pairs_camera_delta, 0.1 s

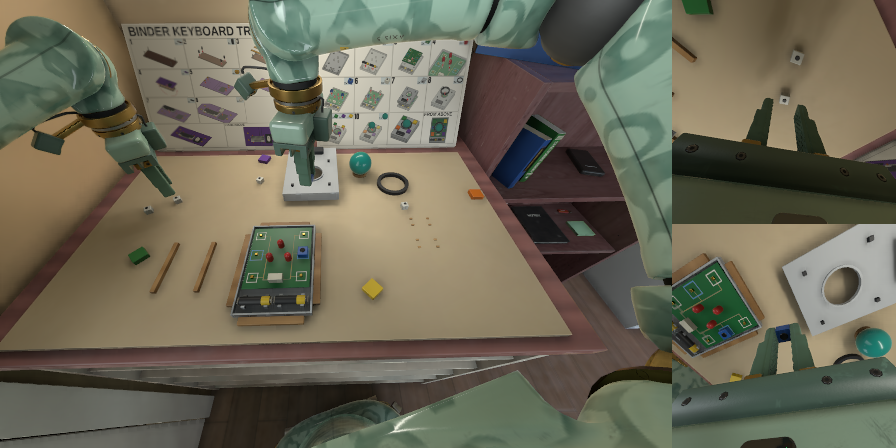R -52 -89 403, 0 63 78, 19 -77 62, 17. L -347 -79 454, 1 63 78, -56 -64 52, 27. Base. Head -16 51. Camera 364, 0 -63 -78

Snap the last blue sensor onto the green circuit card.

R: position x=-33 y=+34 z=-27 rotation rx=+0.0 ry=-2.9 rz=-3.8 grip=-17 | L: position x=+0 y=+0 z=+0 | base forward=+0 left=+0 turn_left=+0.0
